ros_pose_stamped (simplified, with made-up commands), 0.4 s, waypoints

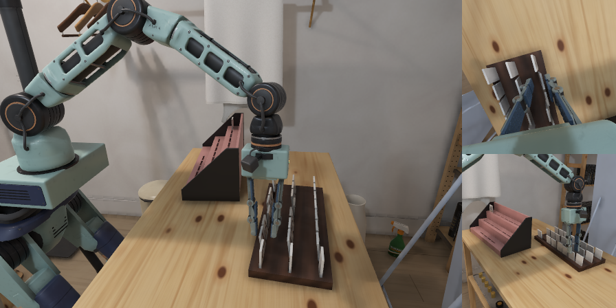R 627 -100 80, 0 -14 -99, -100 8 -1, 31. Base. Camera 647 -647 482, -15 91 -38, 99 15 -3
pose: {position: {x: 0.6267, y: -0.1004, z: 0.0804}, orientation: {x: 0.678, y: -0.732, z: 0.053, w: 0.047}}
gripper: {position: 0.0310}
base: {forward: 0.0000, left: 0.0000, turn_left: 0.000}

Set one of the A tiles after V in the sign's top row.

pose: {position: {x: 0.6264, y: -0.1000, z: 0.0669}, orientation: {x: 0.681, y: -0.729, z: 0.056, w: 0.044}}
gripper: {position: 0.0000}
